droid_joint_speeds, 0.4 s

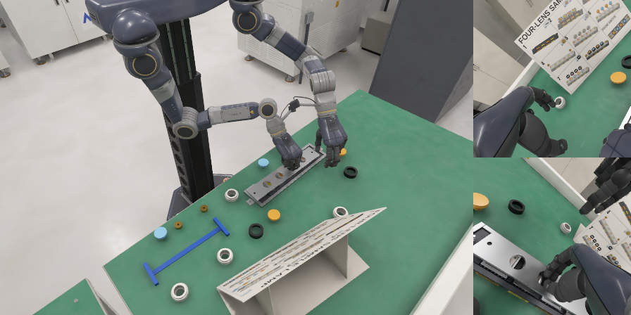R joints -70 21 24 80 -36 -74 48, 425 104 53, 0 0 -100, 100 0 0, 2, tips 15 39 124, 24 55 125, 6 56 125, -10 40 66, -21 39 60. L joints 44 54 -77 95 43 -68 18, 539 124 172, 0 0 -100, -90 43 0, 61, tips 15 -9 125, 24 -84 125, 6 -85 125, -10 -40 66, -22 -39 59. Torso joints 658. Base. Camera 891 -544 906, -53 45 -72, 67 75 -3

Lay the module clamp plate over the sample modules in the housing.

[0.03, 0.03, 0.01, 0.02, 0.04, -0.09, -0.10, 0.70, 0.000, -0.044, 0.000, 0.001, 0.043, 0.001, 0.000, 0.045, 0.000, 0.000, 0.000, 0.000, 0.000, 0.000, 0.000, 0.00, 0.00, 0.00, 0.00, 0.00, 0.00, 0.00, 0.36, 0.000, 0.000, 0.000, 0.000, 0.000, 0.000, 0.000, 0.000, 0.000, 0.000, 0.000, 0.000, 0.000, 0.000, 0.000, 0.000, 0.000, 0.000, 0.000]
